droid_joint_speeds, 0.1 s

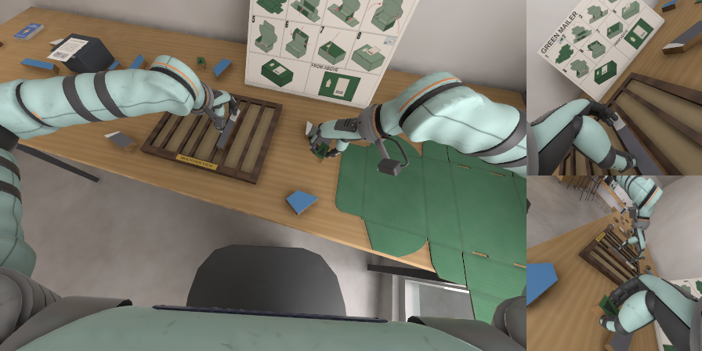R joints 59 70 -39 134 97 -74 34, 422 -124 877, 1 1 -100, 48 88 2, 17, tips 13 25 104, 20 55 105, 6 55 105. L joints 81 64 -65 121 75 -80 85, 527 125 856, 0 0 -100, -94 34 0, 56, tips 13 -5 104, 20 -74 105, 5 -74 105. Torso joints 153. Base. Camera 192 3 1239, 41 3 -91, 5 -100 -1

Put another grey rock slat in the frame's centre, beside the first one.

[0.48, -0.74, -0.43, -0.19, -0.34, -0.27, 0.49, 0.97, 0.000, 0.000, 0.000, 0.000, 0.000, 0.000, 0.000, 0.000, 0.000, 0.20, 0.21, 0.03, 0.05, 0.36, -0.45, 0.69, 0.30, 0.000, 0.000, 0.000, 0.000, 0.000, 0.000, 0.000, 0.000, 0.000, 0.000, 0.000, 0.000, 0.00]
